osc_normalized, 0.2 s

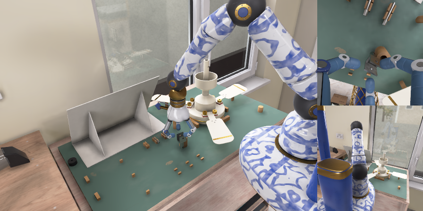R 440 203 111, 2 -1 -100, -10 -99 1, 40, tips 0 -28 132, 24 14 132, -25 14 133. Base. Camera -175 692 733, 72 -47 -52, -58 -81 -8

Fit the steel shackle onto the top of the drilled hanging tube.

[-0.007, 0.007, -0.018, -0.002, 0.006, -0.048, 0.43, 0.000, 0.000, 0.000, 0.000, 0.000, 0.000, 0.000, 0.000, 0.000, 0.000, 0.000, 0.000]
